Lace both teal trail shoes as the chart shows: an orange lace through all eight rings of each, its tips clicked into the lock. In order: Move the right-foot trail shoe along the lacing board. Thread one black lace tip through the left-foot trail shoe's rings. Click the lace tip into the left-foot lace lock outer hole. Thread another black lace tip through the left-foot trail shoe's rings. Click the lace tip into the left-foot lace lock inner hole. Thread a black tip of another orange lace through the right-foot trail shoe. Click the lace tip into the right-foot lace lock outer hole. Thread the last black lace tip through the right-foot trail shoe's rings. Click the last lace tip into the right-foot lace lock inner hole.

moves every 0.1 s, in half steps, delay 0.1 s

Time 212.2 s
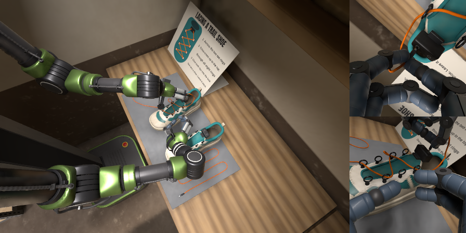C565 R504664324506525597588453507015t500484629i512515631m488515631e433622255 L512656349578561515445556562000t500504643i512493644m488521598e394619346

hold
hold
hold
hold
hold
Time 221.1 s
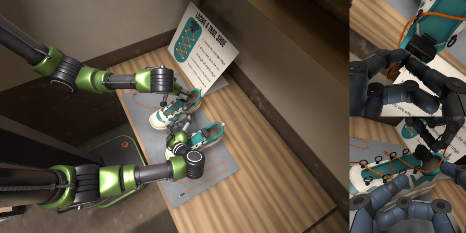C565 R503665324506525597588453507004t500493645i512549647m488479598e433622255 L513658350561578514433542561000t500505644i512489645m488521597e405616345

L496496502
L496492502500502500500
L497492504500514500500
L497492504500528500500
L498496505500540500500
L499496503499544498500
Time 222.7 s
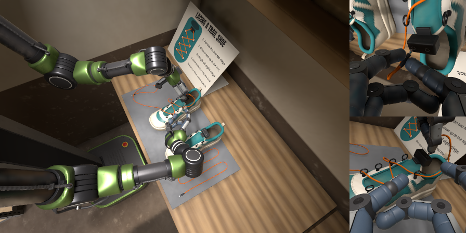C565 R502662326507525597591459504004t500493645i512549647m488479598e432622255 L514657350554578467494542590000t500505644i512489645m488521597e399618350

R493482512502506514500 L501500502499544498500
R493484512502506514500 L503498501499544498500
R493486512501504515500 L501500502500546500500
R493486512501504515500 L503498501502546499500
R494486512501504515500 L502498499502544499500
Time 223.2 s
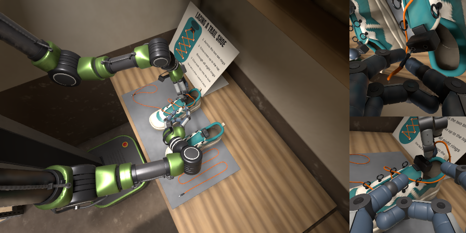C565 R501659328509525596595469500004t500493645i512549647m488479598e431622255 L514657350540578451524542587000t500505644i512489645m488521597e401617353

R494486512500504513500 L502498499500544500500
R494488512500502513500 L502498499499544498500
R494488512500502513500 L502498499499544498500
R497492512500502513500 L500498500500544500500
R497494512501502515500 L502496499500542500500
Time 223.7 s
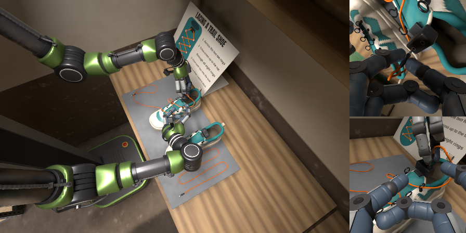C565 R501656331508526596598480497004t500493645i512549647m488479598e431622255 L515657349521578440553542573000t500505644i512489645m488521597e408614356

R497496512501500515500 L500498500500530500500
R498496514499500516500
R498498514498500514500
R497498512498500514500
R497498508
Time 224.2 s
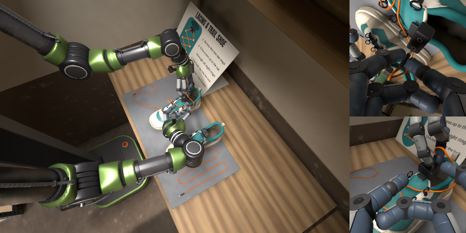C565 R501656334505528596600491497004t500493645i512549647m488479598e434622256 L515657349512578438563542566000t500505644i512489645m488521597e411613357

hold
hold
hold
R501500515 L498500501496500502500
R501502530501500502500 L498502501495500503500
R501502539 L499504503
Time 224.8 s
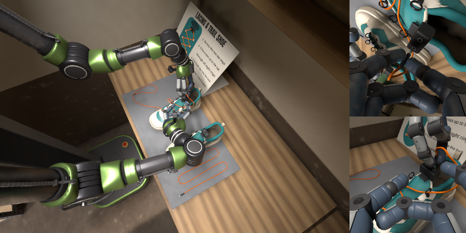C565 R501656336505528596600493497004t500493645i512549647m488479598e435621257 L515657349512577438562543565000t500505644i512489645m488521597e412612358

R499502536 L500506500
R499502529
R498500523 L497502499
R499500521
R499500516
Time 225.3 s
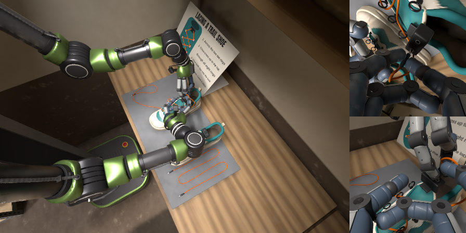C565 R501657343504528596600494497004t500493645i512549647m488479598e438621259 L515658349512576436562544565000t500505644i512489645m488521597e412612358

R499500516
R498500514
R497500512
R498498510
hold
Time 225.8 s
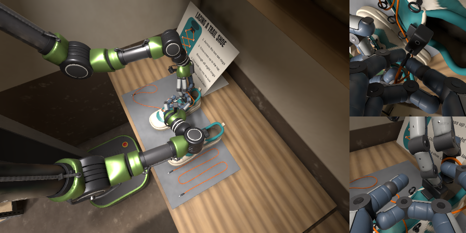C565 R501657346504528596600494497004t500493645i512549647m488479598e439621260 L515658349512576436562544565000t500505644i512489645m488521597e412612358

R497498504
hold
hold
hold
R497498495
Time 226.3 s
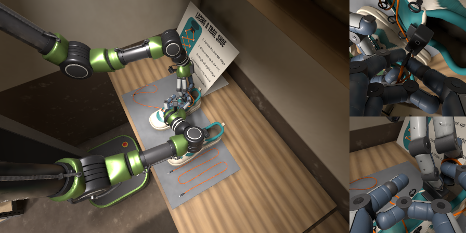C565 R501657347504528596600494497004t500493645i512549647m488479598e439621260 L515658349512576436562544565000t500505644i512489645m488521597e412612358

R499498489
R498498486
R498500486
R498500486
R498500486
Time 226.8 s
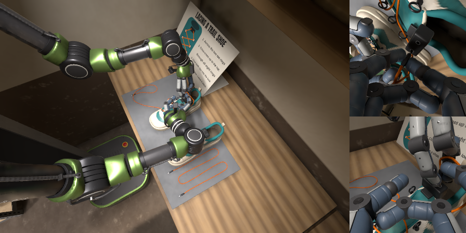C565 R501657344504528596600494497004t500493645i512549647m488479598e438621259 L515658349511576436562544565000t500505644i512489645m488521597e412612358

R497498490
hold
hold
hold
R498498486
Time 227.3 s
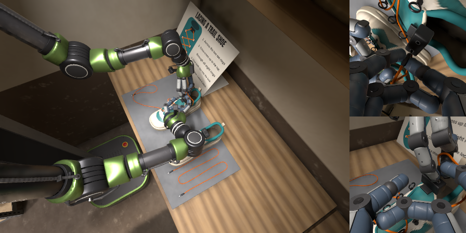C565 R501657343504528596600494497004t500493645i512549647m488479598e438621259 L515658349512576436562544565000t500505644i512489645m488521597e412612358

R498498472
R497498461
R497498461
R498498472
hold
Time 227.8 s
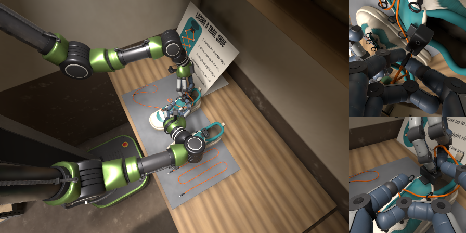C565 R501657337504528596600494497004t500493645i512549647m488479598e436621257 L515658349512576436562544565000t500505644i512489645m488521597e412612358

hold
hold
Ri500491500
Ri500486501
Ri500487501
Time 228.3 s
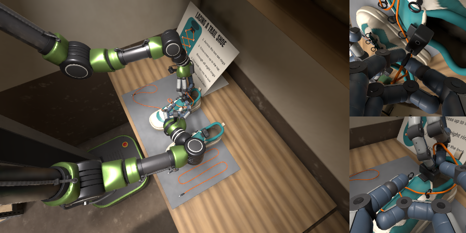C565 R501657336504528596600494497001t500493645i512542647m488479598e436621257 L515658349512576436562544565000t500505644i512489645m488521597e412612358

Ri500488501
Ri500488500
Ri500488500
Ri500488499
Ri500490499
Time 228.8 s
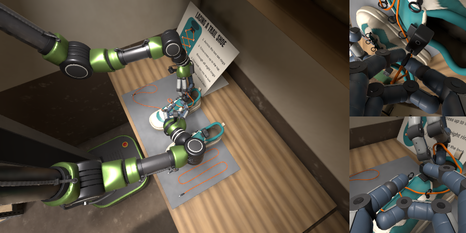C565 R501657336504528596600494497000t500493645i512524647m488479598e436621257 L515658349512576436562544565000t500505644i512489645m488521597e412612358

hold
hold
R511496499499506512500
R523492498501512524500
R536488496501516535500
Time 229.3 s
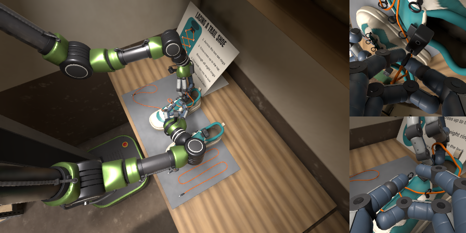C565 R502657336505528596600497496000t500493645i512518647m488479598e436621257 L515658349512576436562544565000t500505644i512489645m488521597e412612358

R539486497502516537500
R539486497503514539500
R539488497503514539500
R535490499502512537500
R530494503502510532500
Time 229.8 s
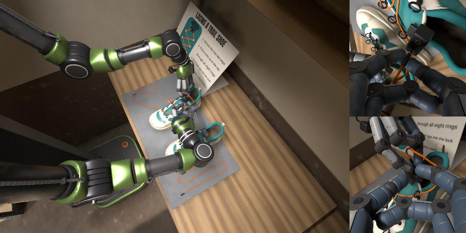C565 R511654335507529596596525485000t500493645i512518647m488479598e442620258 L515658349512576436562544565000t500505644i512489645m488521597e412612358

R521500512501506521500
R512508516
R505508515
hold
hold
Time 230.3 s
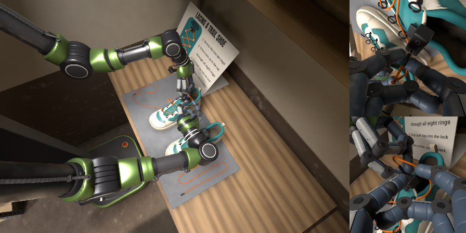C565 R515655338507529596591537482000t500493645i512518647m488479598e448618260 L515658349512576436562544565000t500505644i512489645m488521597e412612358

hold
hold
hold
R504498503493494490500
R509500505487486482500
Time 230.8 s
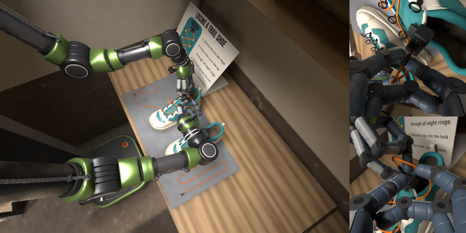C565 R515655338507529595592536482000t500493645i512518647m488479598e448618260 L515658349512576436562544565000t500505643i512489645m488521597e412612358

R513500509483480473500
R513502509483478473500
R510502511486484480500
R504502513490490489500
R500504518
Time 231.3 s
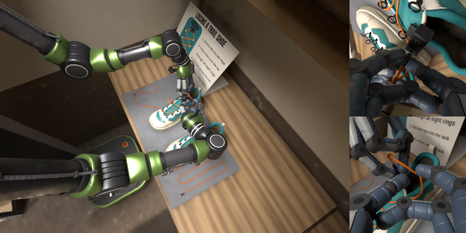C565 R518656340500539592598519491000t500493645i512518647m488479598e454616262 L515658349511576436562544565000t500505643i512489645m488521597e412612358

R498506519
R500504513
R502500508
R502496504
hold
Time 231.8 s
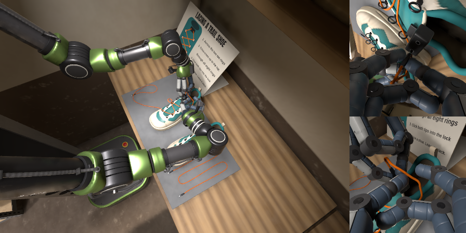C565 R518657342500540592598519492000t500493645i512518647m488479598e456615264 L515658349512576436562544565000t500505643i512489645m488521597e412612358

hold
hold
hold
hold
Ri500496500
hold
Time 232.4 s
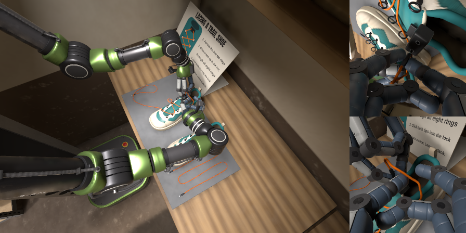C565 R518657342500540592598519492000t500493645i512518647m488479598e456615264 L515658349512576436562544565000t500505643i512489645m488521597e412612358

Ri500496500
Ri500495499
Ri500495499
Ri500495499
Ri500495499
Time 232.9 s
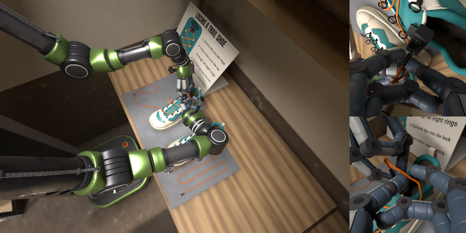C565 R518657342500540592598519492000t500493645i512510646m488479598e456615264 L515658349512576436562544565000t500505643i512489645m488521597e412612358

Ri500495499
Ri500495499
hold
hold
Lt500508503i500497499
Lt500509503
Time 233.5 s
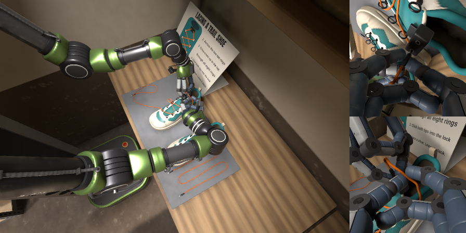C565 R518657342500540592598519492000t500492645i512506645m488479598e456615264 L515658349512576436562544565000t500506644i512489645m488521597e412612358

Lt500509503
Lt500502501i500495501
Lt500497500i500495502
Lt500496499
Lt500497499
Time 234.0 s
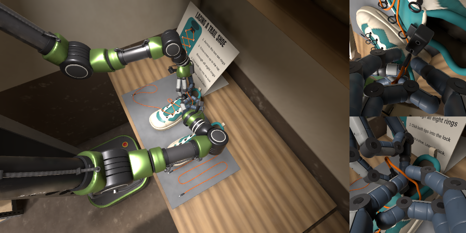C565 R518657342500540592598519492000t500492645i512506645m488479598e456615264 L515658349512576436562544565000t500512646i512483646m488521597e412612358

Lt500498499
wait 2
R498498496
R499498494 L497498499503502501500
R500500491 L499494498513504500500
R500500491 L498490496529508500500
R499500489 L499486494540510501500
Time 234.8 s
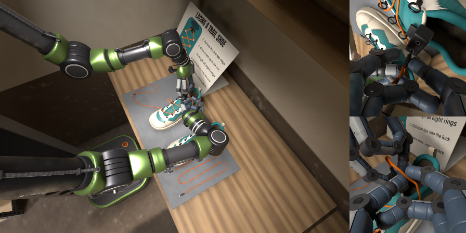C565 R518657342500540592598519492000t500492645i512506645m488479598e456615263 L515658349511578438562543565000t500509645i512482646m488521597e412612358

R499498489 L499486494545510501500
L498486492546510502500
L499488494546510502500
L499488494545510505500
R498498501 L499488494546508507500
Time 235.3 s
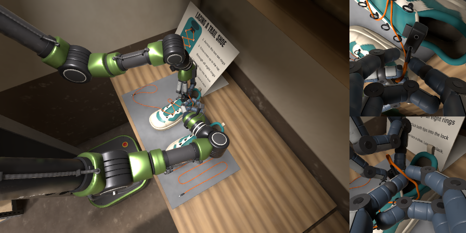C565 R519657340500540592598519492000t500492645i512506645m488479598e456615263 L515656348506593464567523571000t500509645i512482646m488521597e414612352

L499488494546506507500
L499488494544506508500
L498492496529504506500
hold
hold
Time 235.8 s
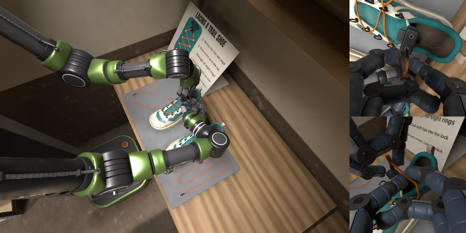C565 R519657340500540592598519492000t500492645i512506645m488479598e456615263 L515654348500600494570504571000t500509645i512482646m488521597e417610346

hold
hold
hold
hold
hold
L496498502
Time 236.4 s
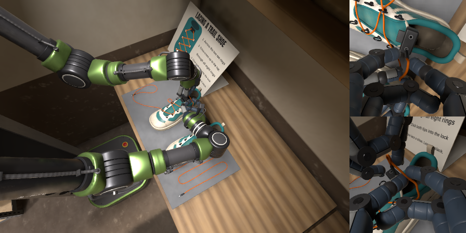C565 R519657340500540592598519492000t500492645i512506645m488479598e456615263 L515654348499600496570503571000t500509645i512482646m488521597e417610346

hold
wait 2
Lt500498499i500503500
Li500504500
hold
Li500504499
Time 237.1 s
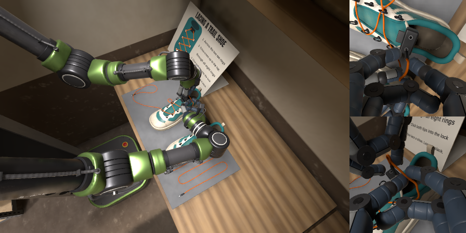C565 R519657340500540592598519492000t500492645i512506645m488479598e456615263 L515654348499600496570503571000t500508645i512484646m488521597e417610346

Li500505499
hold
Li500504499
Li500504499
Li500504499
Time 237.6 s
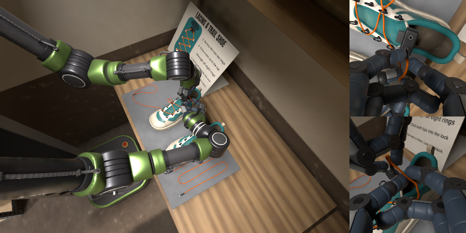C565 R519657340500540592598519492000t500492645i512506645m488479598e456615263 L515654348499600496570503571000t500507645i512490645m488521597e417610346

Li500504499
Li500504499
hold
hold
hold
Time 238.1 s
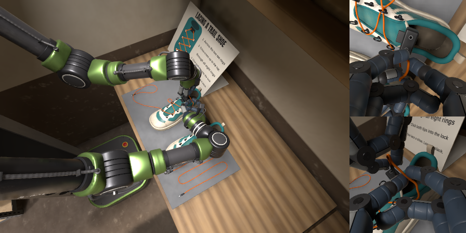C565 R519657340500540592598519492000t500492645i512506645m488479598e456615263 L515654348499600496570503571000t500508645i512494645m488521597e417610346

L495500498
L491500495
hold
hold
Lt500499501
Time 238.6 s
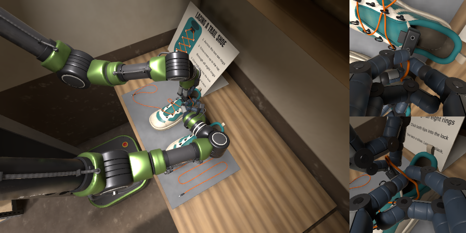C565 R519657340500540592598519492000t500492645i512506645m488479598e456615263 L514654348500600496570503571000t500508645i512494645m488521597e417610346

hold
hold
Lt500498499i500503498
Lt500496497
Lt500495496
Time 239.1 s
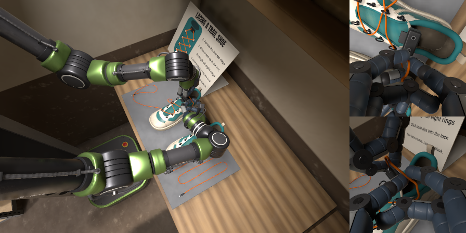C565 R519657340500540592598519492000t500492645i512506645m488479598e456615263 L514654348499600496570503571000t500507645i512494644m488521597e417610346

Lt500495495i500505498
Lt500495496i500508497
Li500510496
Lt500496499i500511496
Lt500495501i500512496
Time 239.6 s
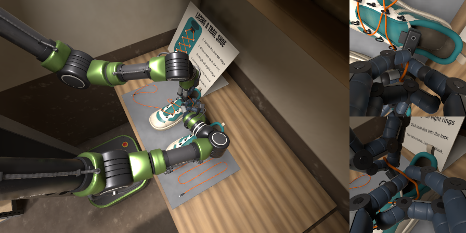C565 R519657340500540592598519492000t500492645i512506645m488479598e456615263 L514654348499600496570503571000t500506642i512496644m488521597e417610346

Lt500496502i500511495
Lt500496502
Lt500501500i500498499
Lt500503498i500497498
Lt500503497i500495499
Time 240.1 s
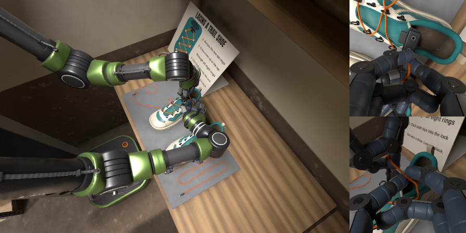C565 R519657340500540592598519492000t500492645i512506645m488479598e456615263 L514654348499600496570503571000t500505645i512499643m488521598e417610346

hold
Lt500499500i500500501
L498500501t500499501i500502501
L498504501
L498506501
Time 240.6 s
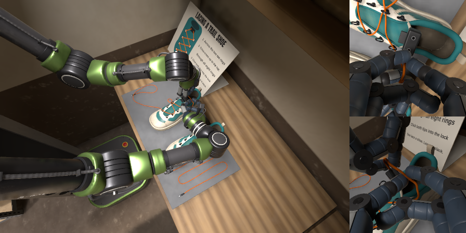C565 R519657340500540592598519492000t500492645i512506645m488479598e456615263 L514654348500600496570503571000t500507644i512496643m488521597e417610346

L498508501
Lt500499500
L496502500
hold
hold
